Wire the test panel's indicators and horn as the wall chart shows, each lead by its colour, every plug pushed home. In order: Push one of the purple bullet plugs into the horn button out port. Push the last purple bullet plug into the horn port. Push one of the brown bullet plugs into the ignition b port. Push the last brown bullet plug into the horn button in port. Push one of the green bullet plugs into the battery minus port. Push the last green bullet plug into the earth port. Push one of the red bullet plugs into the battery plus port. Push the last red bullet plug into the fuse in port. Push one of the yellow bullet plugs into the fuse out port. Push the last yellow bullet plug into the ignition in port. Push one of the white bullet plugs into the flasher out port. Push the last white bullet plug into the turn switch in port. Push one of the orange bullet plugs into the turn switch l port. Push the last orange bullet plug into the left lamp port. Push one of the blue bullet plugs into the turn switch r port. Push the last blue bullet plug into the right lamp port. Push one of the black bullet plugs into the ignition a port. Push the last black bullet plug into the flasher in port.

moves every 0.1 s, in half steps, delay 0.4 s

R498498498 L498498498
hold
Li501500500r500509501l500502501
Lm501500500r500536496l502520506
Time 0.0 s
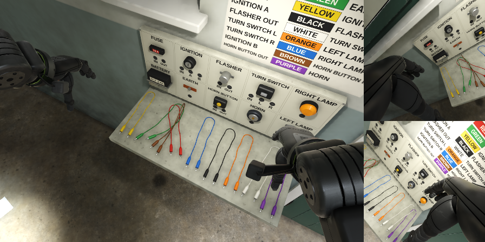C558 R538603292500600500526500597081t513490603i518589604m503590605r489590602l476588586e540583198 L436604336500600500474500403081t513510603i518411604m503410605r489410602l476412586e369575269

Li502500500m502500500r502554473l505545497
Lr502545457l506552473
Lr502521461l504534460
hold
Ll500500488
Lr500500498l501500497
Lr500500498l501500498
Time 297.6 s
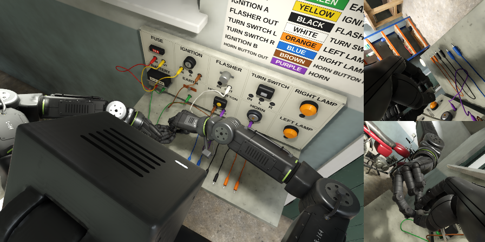C558 R487673351461588528418453534007t512526605i520545605m506546606r492534555l482533550e575638279 L484677350582539542468470590007t513472605i519453606m505453605r491464547l482465543e375624335

Rl501500498 Lt500501500i499499500m500499500
Rr499500498 Lt500501500i499498500m500498500
Ri498495498r499500498l500500498 Lt500501500i500498500m500497500
Lt500502500i500497500m500497500
Rr500500498l500500498 Lt500505500i500493500m500492500r500500501l500500502
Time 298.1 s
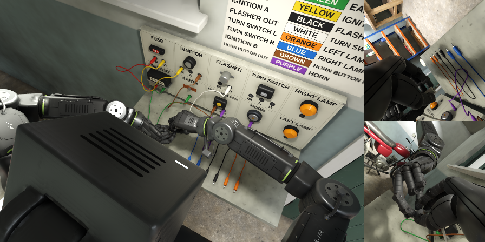C558 R487673351461588528418453534005t512528604i520545605m505546605r492534554l482533548e575638279 L484677350582539542468470590007t513473605i520453606m505453605r491464547l482465543e375624335

Li501494500r500502505l500501503
Rr500501498l500501498 Lt500502499m500496500r500501504l500502505
Lm500499500
Lt499499499r500500502l500500503
Rr500501498l500501499 Ll501500501
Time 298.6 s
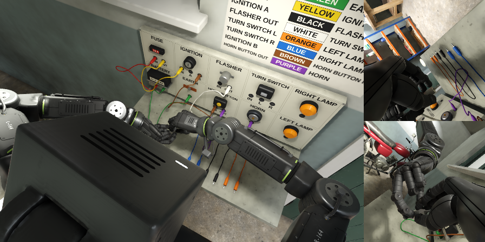C558 R487673351461588528418453534004t512529604i520545605m505546605r491534550l482533546e575638279 L484677350582539542468470590016t513476605i519448606m505448605r491464547l482465543e375624335

Lr500500502l501500501
Ll501500501
L495496494r500500502l500500501
L489494491l500500501
L481490488
L476486484
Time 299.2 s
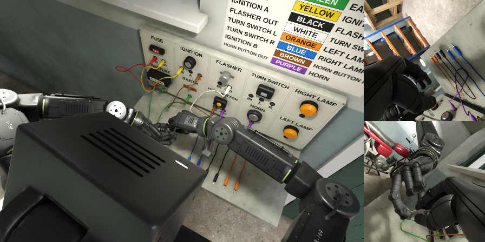C558 R487673351461588528418453534005t512529604i520545605m505546605r492535547l482535543e575638279 L484677350582539542468470590021t512478604i520444606m505444605r491466553l482467549e375624335

R512494495502500498500 L478486484r500501501
R534488495503498494500 L489486489
R558482495510494481500 L503486492
R574478495519488464500 L514482495500498498500
R574476495528482449500e532432493 L520480494500496496500
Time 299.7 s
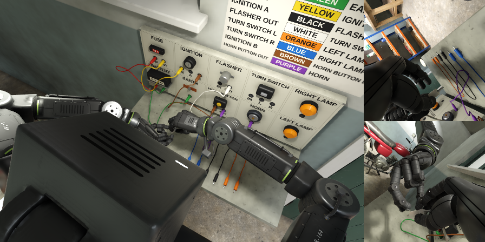C558 R487673351461588528419453534005t512529604i520545605m505546605r492535547l482535543e575638279 L481675349582539542468470590021t512478604i520444606m505444605r491466555l482467550e373622333

R568478496531480441500t501510497i499494498m500495498r500501500 L520478496
R560482497532478437500t501511497i499493498 L520478494501496494500
R554484499532478435500t501512496m499494497 L518476494501494494500
R554486499534478433500 L518478494501494492500
R554486499534478433500t502512496 L520478494501494492500
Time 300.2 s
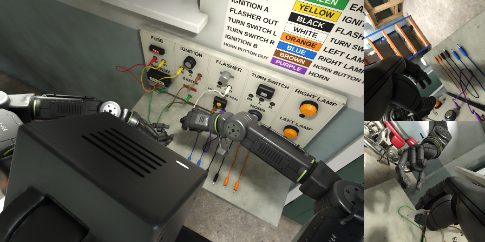C558 R500670350478591536408468523004t512529604i520545605m505546605r492535547l482535543e580632276 L482672347582539543467471590021t512478604i520444606m505444605r491467556l482467550e372621332

R554488501534478435500 L520480494501494492500
R554488501532478435500 L520478494501494494500
R555490503532478435500 L520480496501492494500
R555490503532478435500 L518480494501492494500
R555492505534478435500e504468496 L518478494501492492500
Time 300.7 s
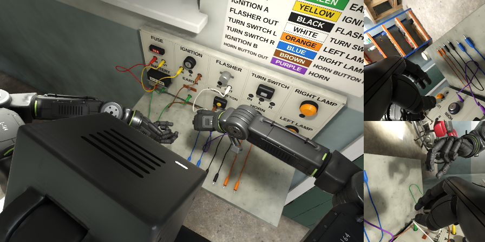C558 R513667351512581557401512504003t511529604i521544605m505546605r492536547l482535543e583618276 L486667347582534547462472588021t512478604i520444606m505444605r491467556l482467550e373621333

R553494505534478435500e504474496 L518478494501494492500
R553494507534478435500e502484496 L520478494501494492500
R553496509534478435500 L520478494501494492500
R553496513534478435500 L520478494501494494500e513494515
R554498515534478437500 L520478494501494494500e515494515
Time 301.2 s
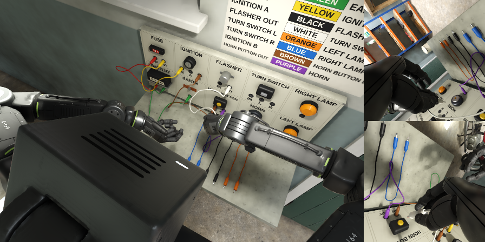C558 R524664353532557576414552497003t512529604i521544605m505546605r492536547l482535543e584611275 L489664347581531551456473586021t512478604i520444606m505444605r491467556l482467550e374621334

R558500521531480441500i497493497 L520478494502496496500
R563500530527482447500 L520478494502498496500
R562502537520488460500 L516482495
R552502537514494477500 L512486495
R535502529
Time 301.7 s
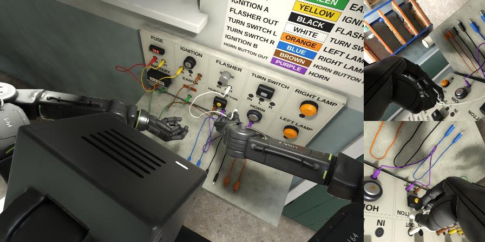C558 R536662357535514593452587505003t512529604i521544605m505546605r492536547l482535543e585609274 L493659347579526555451475583021t512478604i520444606m505444605r491467556l482467550e376620337

R518500516 L504496496
Rt502509497i500495498m500496498
R500498500500500500500
R500498498
hold
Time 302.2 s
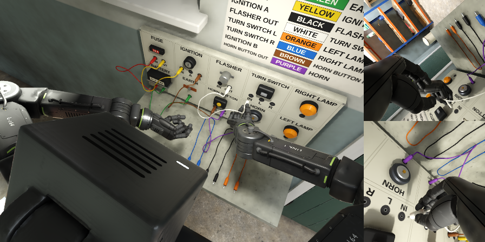C558 R547662364529496596471595513004t511529604i519545605m505546605r492536547l482535543e586611272 L496656346580524555450475583021t512478604i520444606m505444605r491467556l482467550e378621338

hold
hold
R500498504494508503500
R503498512489514507500
R503498514489512507500
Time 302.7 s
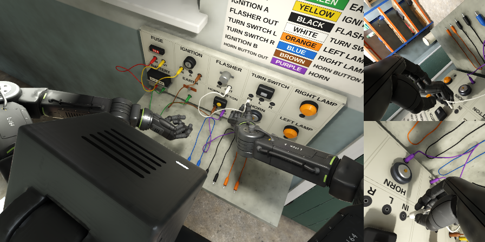C558 R547662365529496596471595513004t512529604i521544605m505546605r492536547l482535543e586611273 L496656346580524555450475583021t512478604i520444606m505444605r491467556l482467550e378621338

R503498512
R505500508
R507498507
R507498509
R507498509
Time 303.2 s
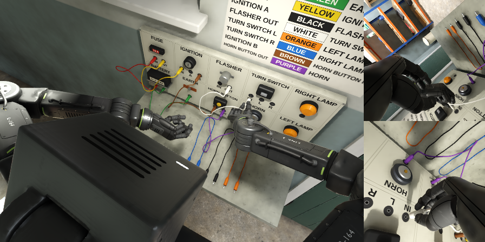C558 R548662367534501594470595510004t512529604i521544605m505546605r492536547l482535543e584609275 L496656346580524555450475583021t512478604i520444606m505444605r491467556l482467550e378621338

hold
hold
Rt502511497i498495498m500495498
Rt502512497i498494498
Rt502512496m500494497
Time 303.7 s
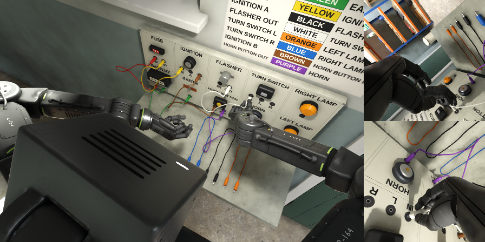C558 R549662369535503594469595509003t512529604i521544605m505546605r492536547l482535543e583609276 L496656346580524555450475583021t512478604i520444606m505444605r491467556l482467550e378621338

hold
Rt502512496
Rt503514495i498493497m500493497
R505498506t503518493i497491496m500491496
R507498509t503519493
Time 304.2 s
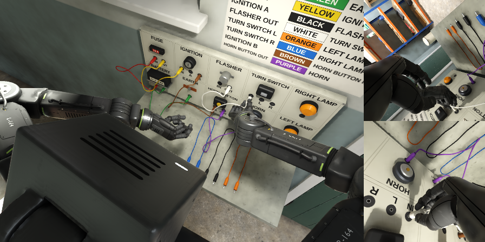C558 R549662369535503594469595509003t511530604i521545605m505546605r492536547l482535543e583609276 L496656346580524555450475583021t512478604i520444606m505444605r491467556l482467550e378621338

R509498511i497491496
R511498511
R511496513
R513498515
R514498517
R514498519
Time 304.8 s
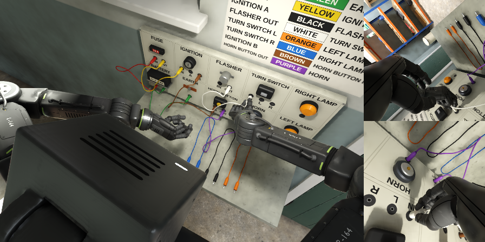C558 R549662370535503594469595509003t511530604i520544605m506546605r492536547l482535543e583609276 L496656346580524555450475583021t512478604i520444606m505444605r491467556l482467550e378621338

R514498519
hold
hold
hold
L502500502
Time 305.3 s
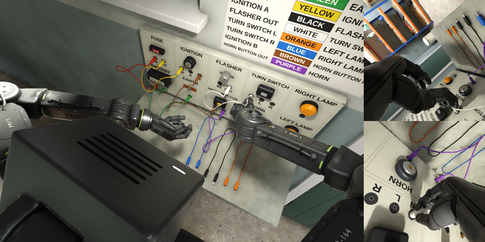C558 R550662372535503594469595509002t511530604i520544605m506546605r492536547l482535543e583609277 L496656346580524556450475583021t512478604i520444606m505444605r491467556l482467550e378621338

R509498511
hold
hold
hold
R504498502i497490496
R502498496t504514495i498494498m499493497r500500501l500500501
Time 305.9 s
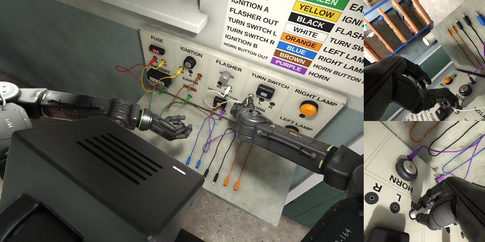C558 R551662372535503594469595509002t511531604i520544605m506546605r492536547l482535543e582609277 L496655346580524556450475583021t512478604i520444606m505444605r491467556l482467550e378621338

R501498494t503503499i499503500m499501499l500500503
Rt502494500i501510500m500508499r500497505l501498506
R499498494t502492501i501512501m500509500r500498506l500499503
R495498486t502491501i500511500m500509500l500500502 L501500494
R491498467t500495501i499504500m500504501r500500504l500500501e505492491 L513506487
R489500445498502502500m500501500r500500502e512496481 L526516476498498500500
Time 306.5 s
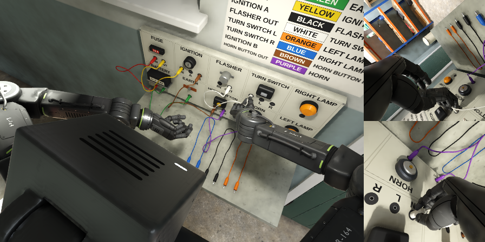C558 R550662372535503594469595509004t511530604i520545605m506547605r492536548l482535544e583609277 L496656346580524555450475583021t512478604i520444606m505444605r491467556l482467550e378621338

R493502424495508516500t500501500l500500501e527500461 L549532461494496505500
R498504412491516535500l500500501 L566544450489492507500
R505502417489522551500 L575548445481488512500
R508504431486526562500 L575550445475484514500
R509502445484528566500l501500501 L570546447470480519500
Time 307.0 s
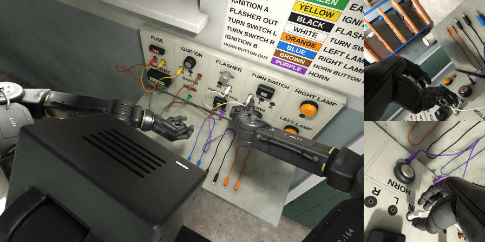C558 R549662368535503593469595509023t513521605i520557606m506557605r492534555l482533548e584608275 L498657345580525555450475583021t512478604i520444606m505444605r491467556l482467550e380624339

R510500453484528568500 L564544452466480523500
R512500455484528570500 L558540457462478526500
R516500454484528570500 L556538459462478526500
R518502452484530568500 L554536459462478526500
R520502452484530568500 L553536461462478526500
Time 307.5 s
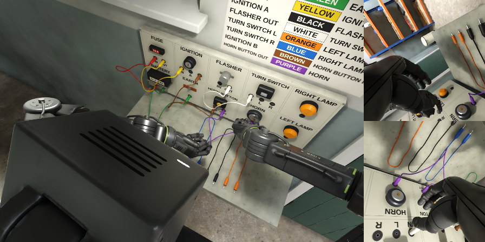C558 R550663353543521588444582508021t513523605i520557606m506557605r492534555l482533549e591609263 L511666336573537557446481582021t512478604i520444606m505444605r491467556l482467550e396643342

R522504452484528568500 L549536465460478526500
R526504451484528568500 L545534470460478526500
R528504451486528568500 L544534472460478526500
R530506449486528568500 L542532472460476526500
R532508449484528568500 L538532474460476526500
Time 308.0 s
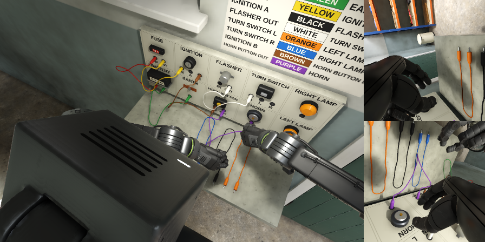C558 R554665342541556572411543517021t513523605i520556606m506557605r492534555l482533550e596610249 L524677326553566553434493575021t512478604i520444606m505444605r491467556l482467550e416655342

R533508447484528568500 L536532477460476526500
R535508447484528568500 L532534479460478524500
R537510444484528566500 L530532481460478524500
R543514438484528566500 L529534483460478524500
R548516431486528564500 L529536485460478526500
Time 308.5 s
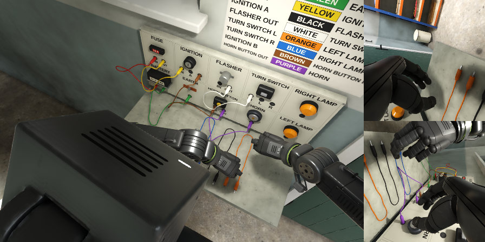C558 R559667331520579558406500534021t513523605i520556606m506557605r492534555l482533550e598612233 L533685320531588537423500564021t512478604i520444606m505444605r491467556l482467550e433660339

R555518423487524557500 L527544484466480523500
R557518421490518545500 L525550484474484518500
R550516429495512529500 L517548488483488510500
R535512447497506516500 L509540493
R519508470 L502524498498498500500
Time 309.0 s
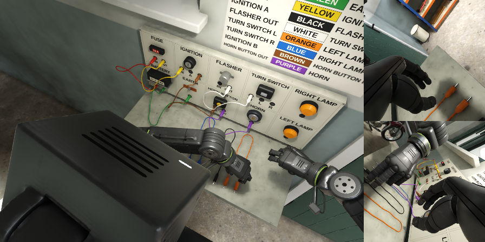C558 R567671318490588546424463554021t513523605i520556606m506557605r492534555l482533550e597617217 L539693316509599512414501550021t512478604i520444606m505444605r491467556l482467550e444663335

hold
R500500496
hold
hold
hold
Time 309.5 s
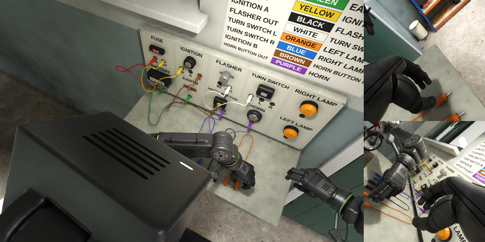C558 R576674305475586544439451562021t513523605i520556606m506557605r492534555l482533550e594617206 L543702313500600500410500543021t512478604i520444606m505444605r491467556l482467550e449665331

hold
hold
R494498503 L494498501
hold
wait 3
L498508500
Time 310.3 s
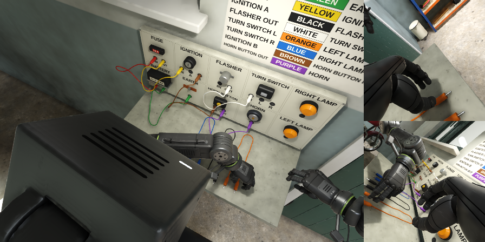C558 R577674305475586544439451562021t513523605i520556606m506557605r492534555l482533550e594617206 L543703313500600500410500543021t512478604i520444606m505444605r491467556l482467550e449665331

L496518500
L496530500
L496538500500502500500
L496540500
L498540498
L498532498
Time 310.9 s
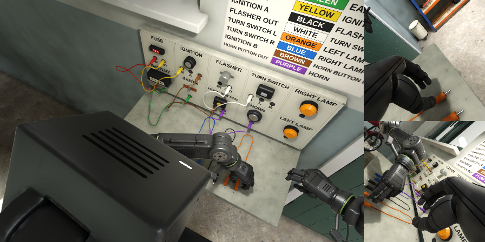C558 R577674305475586544439451562021t513523605i520556606m506557605r492534555l482533550e594617206 L542704313500600500410500543021t512478604i520444606m505444605r491467556l482467550e449666331

L498524498t500498500i500505499m500503500
L498514500t500496500i500507499m500505500
L498508500m500505500
Lt500496500i500505500m500505500
Lt500497500i500504500m500505500
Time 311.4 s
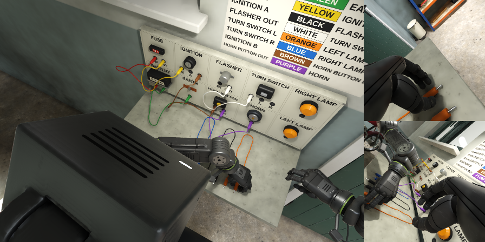C558 R577674305475586544439451562021t513523605i520556606m506557605r492534555l482533550e594617206 L542711313500600500410500544021t512478604i520444606m505444605r491467556l482467550e448667328

Lt500496500i500504500m500505500
Lt501500500i500502500m500505500
Lt501497499m500501499
Lt501492497i499503498m500502498r500500498l501500499
L496494500t501486496i499505498m500504498l501500498
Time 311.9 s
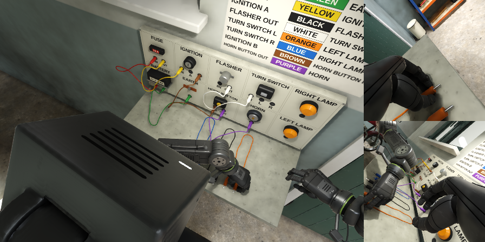C558 R576674305475586544439451562021t513523605i520556606m506557605r492534555l482533550e594617206 L542714313500600500410500544010t512474604i520452605m505451605r491467556l482467550e448668328

R496498498 L496482500i498506497m499505497r500500497
R488496499 L498460500504502498500l501500498
R480496500 L500444498507508493500i498507498m499506497r500500498l501500498
R470494501500494500500 L500440496523520484500r500500498
R464494503500486500500 L499448494538532474500r500500498l500500498
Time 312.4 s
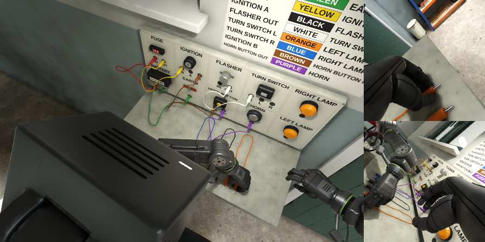C558 R577674305475586544439451562021t513523605i520556606m506557605r492534555l482533550e594617206 L542714313500600500410500544008t513473604i520453605m506452605r491467554l482467549e448668328

R462496505500480500500 L499456494549542465500
R467498507500476500500 L499464492553546463500m500505498r500500498l500500498
R468500507500474500500 L499470494553548461500
R472500507500474498500 L499472494555548461500
R471500509500474500500 L502474496555548461500r500499498l500499499
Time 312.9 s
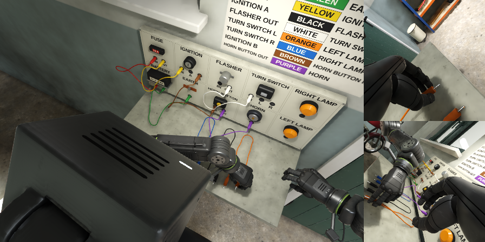C558 R573674305474586544438451561021t513523605i520556606m506557605r492534555l482533550e594617207 L543705314505600507413501550007t512472604i519453606m505452605r492467552l483467546e447666331

R471502511500474500500 L502476496555546461500
R469504513500474500500 L504478498555546463500
R469506513500474500500 L504480500553546463500
R467506513500478498500 L506480499549544465500
R465506515500484500500 L508480501543538468500
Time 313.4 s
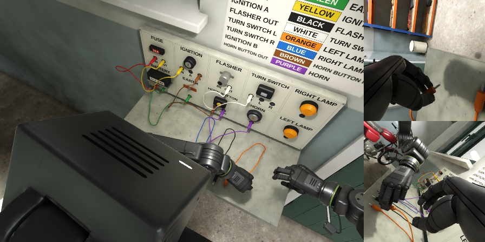C558 R566674306467586538427451548021t513523605i520556606m506557605r492534555l482533550e595620213 L545697314543582539437496578007t512472604i519453606m505452605r492467549l482467544e441663335

R469506513 L512478499534530475500
R477504510 L512480501523520484500
R486502505 L508486499513512491500
L504492500
hold
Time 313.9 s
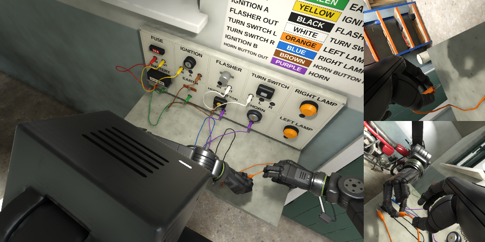C558 R560675309460586532420451535021t513523605i520556606m506557605r492534555l482533550e596623221 L547692314574550545461477589007t512472604i519453606m505452605r492466548l482466543e437660339

Lt500489497r500499499l500499499
hold
hold
hold
Lr500499500
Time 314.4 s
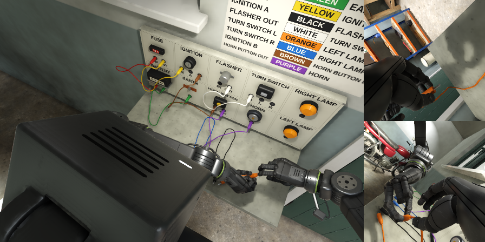C558 R557676311460586531420450534021t513523605i520556606m506557605r492534555l482533550e596624223 L550689314582539542468470590007t512472604i519453606m505452605r492466548l482466543e438657341

hold
hold
R492506501502500500500
R488516503504502500500
R484526505508504501500
